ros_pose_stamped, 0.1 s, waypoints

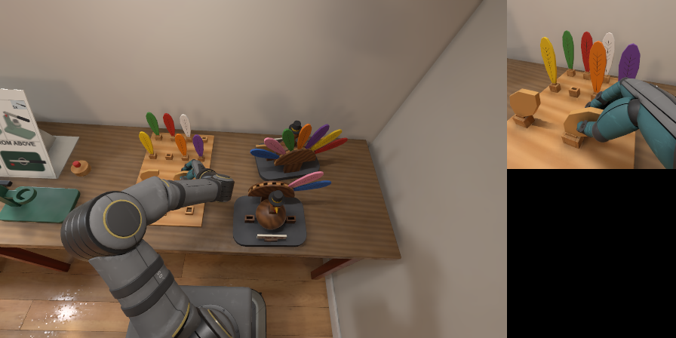R 507 135 79, 0 71 -71, 100 -1 0, 4, tips 13 30 104, 18 47 105, 3 47 105. Base. Camera 108 -62 770, 53 -5 -85, 1 -100 6
pose: {position: {x: 0.5073, y: 0.1346, z: 0.0785}, orientation: {x: -0.655, y: -0.651, z: -0.272, w: 0.271}}
gripper: {position: 0.0040}
thumb: {thumb_x: 0.0129, thumb_y: 0.0302, thumb_z: 0.1042}
index: {index_x: 0.0181, index_y: 0.0468, index_z: 0.1053}
middle: {middle_x: 0.0033, middle_y: 0.0469, middle_z: 0.1047}
base: {forward: 0.0000, left: 0.0000, turn_left: 0.000}

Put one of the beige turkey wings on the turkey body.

pose: {position: {x: 0.5039, y: 0.1325, z: 0.1057}, orientation: {x: -0.655, y: -0.651, z: -0.272, w: 0.271}}
gripper: {position: 0.0000}
thumb: {thumb_x: 0.0130, thumb_y: 0.0388, thumb_z: 0.1010}
index: {index_x: 0.0176, index_y: 0.0437, index_z: 0.1040}
middle: {middle_x: 0.0032, middle_y: 0.0441, middle_z: 0.1035}
base: {forward: -0.0004, left: -0.0010, turn_left: 0.000}
